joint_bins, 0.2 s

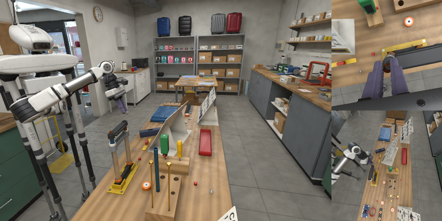R joints 33 103 -63 112 -84 98 52, 669 206 379, 30 16 -94, 50 -87 1, 13. Torso joints 682. Base. Camera 1411 -256 685, -65 68 -35, 73 68 -3

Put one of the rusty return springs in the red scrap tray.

129 128 129 129 128 128 128 0 128 135 140 129
